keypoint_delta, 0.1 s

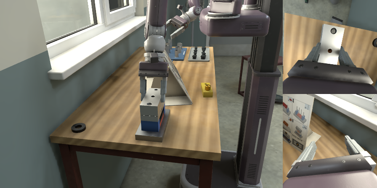R 137 271 1462, -81 44 -39, -54 -30 79, 94. L 19 358 752, -8 94 -33, -97 0 24, 58. Base. Camera 471, -2 41 91, 100 6 0

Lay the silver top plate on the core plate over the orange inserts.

R500500500500500500500500500 L500500500511501498490501503 B500500500
